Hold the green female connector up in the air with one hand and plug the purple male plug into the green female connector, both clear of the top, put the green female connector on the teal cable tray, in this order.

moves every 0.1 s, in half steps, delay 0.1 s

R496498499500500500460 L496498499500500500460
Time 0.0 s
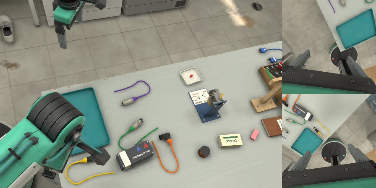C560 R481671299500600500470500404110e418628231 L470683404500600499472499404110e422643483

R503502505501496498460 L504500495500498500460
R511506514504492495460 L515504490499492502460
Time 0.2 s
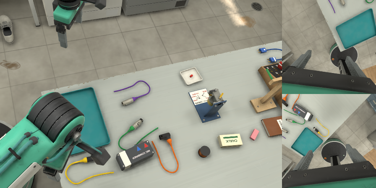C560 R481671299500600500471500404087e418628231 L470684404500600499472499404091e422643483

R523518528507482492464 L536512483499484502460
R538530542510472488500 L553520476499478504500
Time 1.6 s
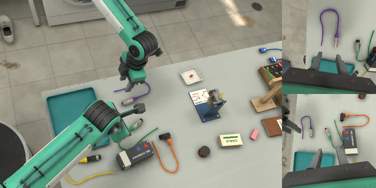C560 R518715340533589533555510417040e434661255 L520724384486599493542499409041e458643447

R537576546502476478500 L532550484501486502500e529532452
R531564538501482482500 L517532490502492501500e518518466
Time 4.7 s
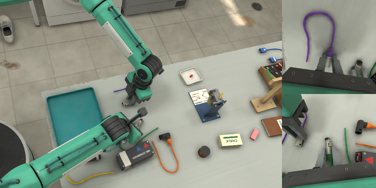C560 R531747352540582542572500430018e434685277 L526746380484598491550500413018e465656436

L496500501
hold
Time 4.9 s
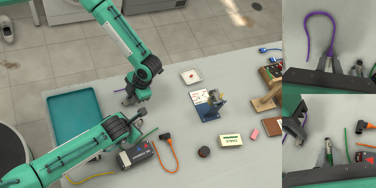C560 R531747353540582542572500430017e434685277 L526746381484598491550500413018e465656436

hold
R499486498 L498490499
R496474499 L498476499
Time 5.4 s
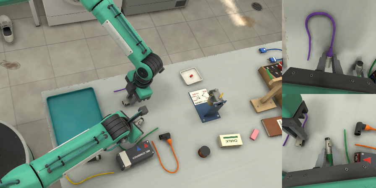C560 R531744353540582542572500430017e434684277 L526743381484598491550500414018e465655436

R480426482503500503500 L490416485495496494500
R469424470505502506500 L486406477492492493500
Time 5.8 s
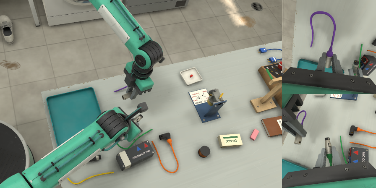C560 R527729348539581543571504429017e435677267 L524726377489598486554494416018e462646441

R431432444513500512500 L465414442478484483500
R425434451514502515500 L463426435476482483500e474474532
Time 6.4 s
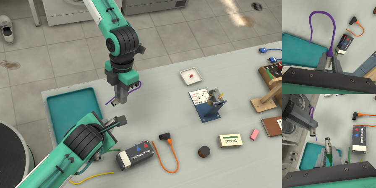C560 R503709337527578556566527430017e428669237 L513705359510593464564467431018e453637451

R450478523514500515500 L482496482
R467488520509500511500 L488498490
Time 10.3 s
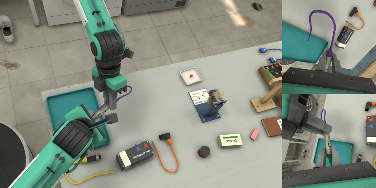C560 R494705341519575563563540433017e426671234 L506705353512592462564464432018e453635451

L484496485e505492489
L482496484
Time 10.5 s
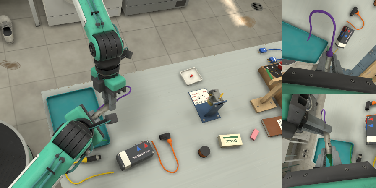C560 R494705341519576563563540433017e426671234 L505705352513592463564464432018e453635451

L482498484
L482498484
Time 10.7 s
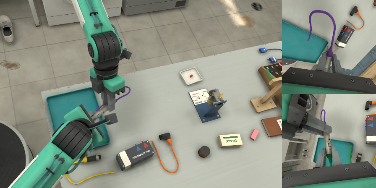C560 R494705341519576563563540433017e426670234 L504704351513592463564464432018e453634451

hold
L488498490
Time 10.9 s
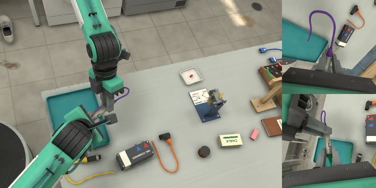C560 R493705341519576563563540433017e426671234 L504704351513592463564464433018e453634450

L495498496
L501498502
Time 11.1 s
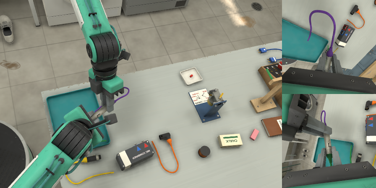C560 R494705341519576563563540433017e426671234 L504704351513592463564464433018e453634450

L505498506
L506498508
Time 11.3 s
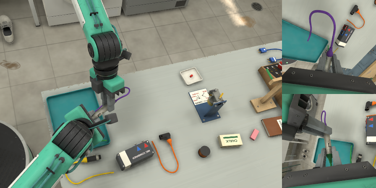C560 R494705341519575563563540433017e426671234 L504704351512592462564464432018e453634451

hold
hold
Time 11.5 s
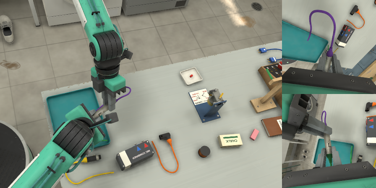C560 R495705342520575563563540433017e426671235 L505704352511592462564464432018e453635451

L501498502
hold
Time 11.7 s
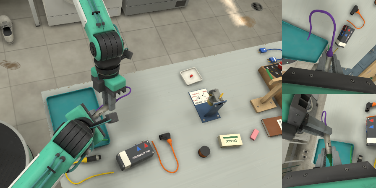C560 R495705342520575563563540433017e426671235 L505704352511592462564464432018e453635451

hold
hold
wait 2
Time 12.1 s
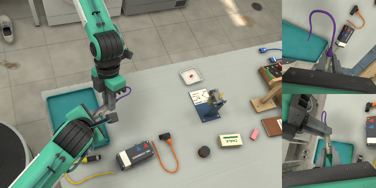C560 R495705342520575563563540433017e426671235 L505704352511592462564464432018e453635451

L496498499501498498523
L493498496
hold
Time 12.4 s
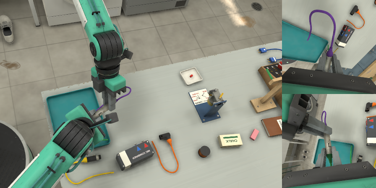C560 R495705342520575563563540433017e426671235 L505705352512592462564464432019e453635451

hold
hold
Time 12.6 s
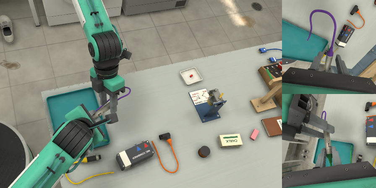C560 R494705341520575563563540433017e426671234 L504705352512592462564464432041e453635451

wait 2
L496488501
R496498499 L496476507
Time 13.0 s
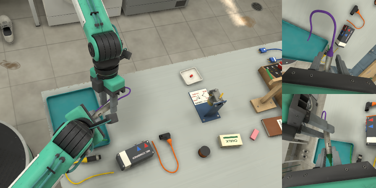C560 R494705341520575563563540433017e426671234 L504705352512592462564464432041e453635451

R494496500501500498500 L495462517
R489496503499498496500 L494450527e482488518
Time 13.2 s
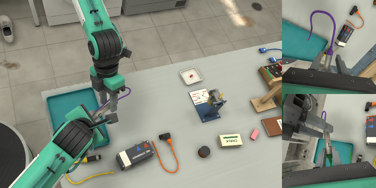C560 R494705341519575563563540433017e426671234 L504702352512592462564463432041e452634452

R475500507494494492500 L495440538e477486522
R461504512491490487500e501486498 L496438543
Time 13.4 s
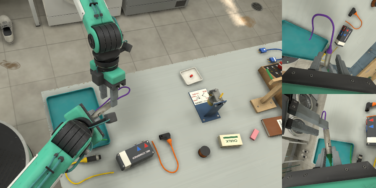C560 R494705342520575563564539433017e426671234 L504698355512592462564463433041e450633455

R447514518487486482500e499482496 L498450537
R437526523484484477500 L500462529
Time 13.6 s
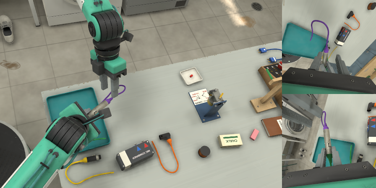C560 R490706343521576561568533434017e426669233 L504691360512592462564463433041e446632458

R434542525482482476500 L499480516
R439554522483482478500
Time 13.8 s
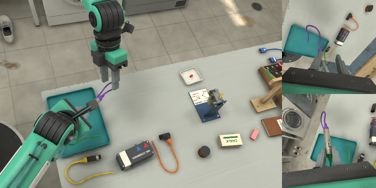C560 R483709346525578557574523437017e426667233 L504687364512592462564463432041e444632461

R446562520484484483500
R456568514487486486500e507516519
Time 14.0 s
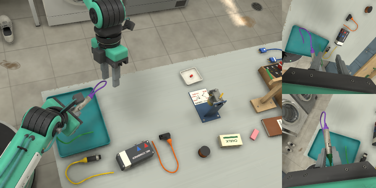C560 R477714349527580554580513441017e426667234 L504686364512592462564463433041e444632461

R471570508491490489500
R482566503494494492500
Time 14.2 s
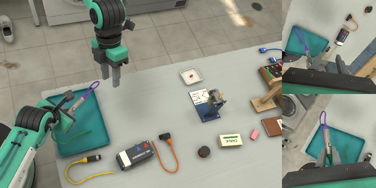C560 R473722351529581551583505445017e427669235 L504686364512592462564463432041e444632461

R497562497
R507560492498498499500
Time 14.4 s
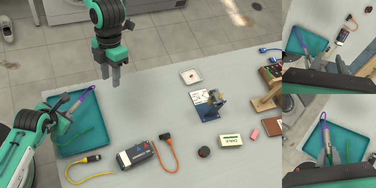C560 R471730351530581550585501447017e427672236 L504686364512592462564463432041e444632461

R509554490
R509548492e498524506
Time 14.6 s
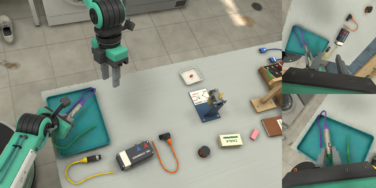C560 R472736351530582549585501447017e427676237 L504686364512592462564463432041e444632461

R504538495
R503526497
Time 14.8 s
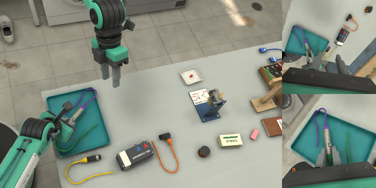C560 R473742350529582549585501448017e426679237 L504686364512592462564464432041e444632461

R499514498
R499506498501500498500
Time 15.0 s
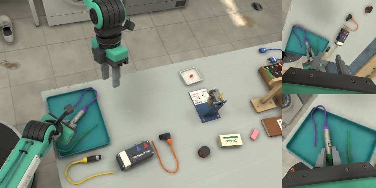C560 R473745349530582549585501448017e426681237 L504686364512592462564463432041e444632461

hold
hold
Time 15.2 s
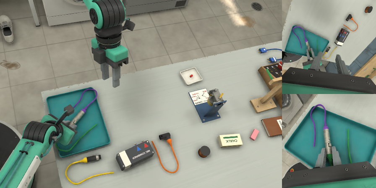C560 R473746349530582549585500448017e426681237 L504686364512592462564463432041e444632461

hold
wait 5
R498498499500500500523
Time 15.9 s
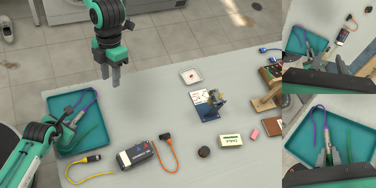C560 R473746349530581550585500448017e426682237 L504686364512592462564463432041e444632461

hold
hold
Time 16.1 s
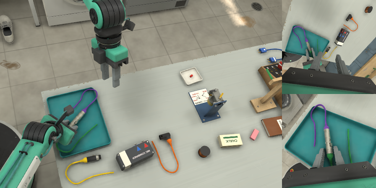C560 R473746349530581550585500448038e426682237 L504686364512592462564463432041e444632461

R496496499
R496494499
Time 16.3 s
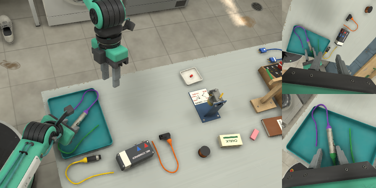C560 R474746349530582549585500448040e426682237 L504686364512592462564463432041e444632461

R493478494
R491458489
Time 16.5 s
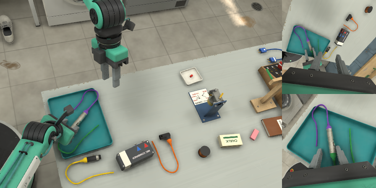C560 R473745349530582549585500448040e426681237 L504686364512592462564463432041e444632461

R487436482
R486420477e495450474 L497498497
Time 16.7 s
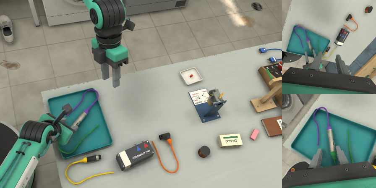C560 R472740348530581550585500447040e426679236 L504686364512592462564463432041e444632461

R484412475e495442476
R482412476
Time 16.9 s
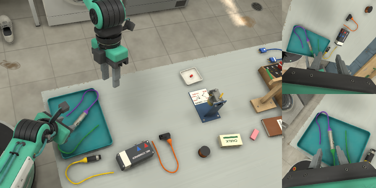C560 R471731345530581550585500447040e425674232 L504686364512592462564463432041e444632461

R485430479
R489450486
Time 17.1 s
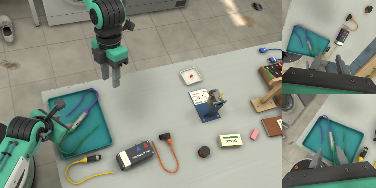C560 R469722343530581550585500447040e424668229 L504686364512592462564463432041e444632461

R494474492 L498498499
R497490497
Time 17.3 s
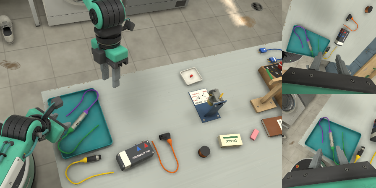C560 R469718342530581550585500447040e423665227 L504686364512592462564463432041e444632461

hold
hold
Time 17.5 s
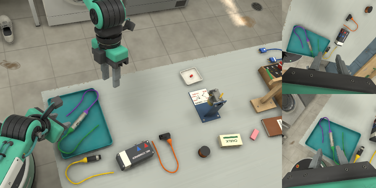C560 R469717341530581550585500448040e423664227 L504686364512592462564463432041e444632461

R496498499
hold
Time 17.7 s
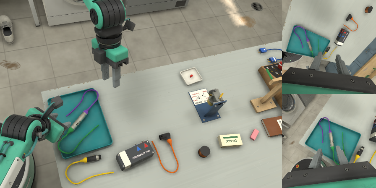C560 R469717342530581550585500448040e423664227 L504686364512592462564463432041e444632461

hold
hold
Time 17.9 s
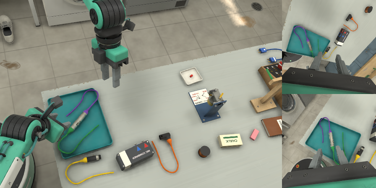C560 R469717342530581550585500448040e423664227 L504686364512592462564463432041e444632461

hold
hold
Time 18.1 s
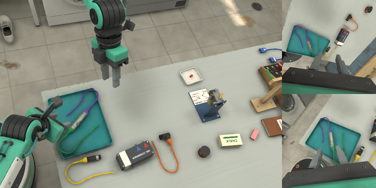C560 R469717342530581550585500448040e423664227 L504686364512592462564463432041e444632461

hold
hold
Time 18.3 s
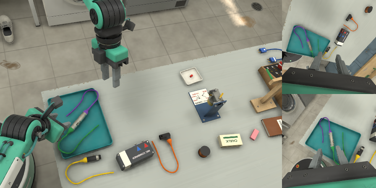C560 R469717342530581550585500448040e423664227 L504686364512592462564463432041e444632461

done
